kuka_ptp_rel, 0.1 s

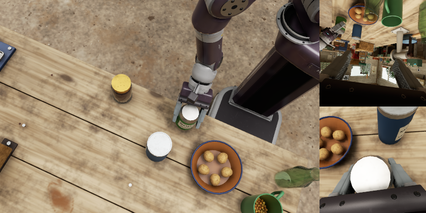R joints 54 43 59 94 132 47 -19, 325 -348 68, 61 8 -79, 14 -99 1, 67. L joints 8 17 41 125 -69 -61 -7, 364 47 285, 39 -77 -51, 90 43 5, 94. Torso joints 821. Camera 623 -392 901, -34 -6 -94, -40 91 8

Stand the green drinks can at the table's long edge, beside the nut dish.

R: PTP_REL {A1 -0.03, A2 0.45, A3 0.03, A4 -0.46, A5 0.04, A6 0.02, A7 -0.02}
R: GRIP(65.2)
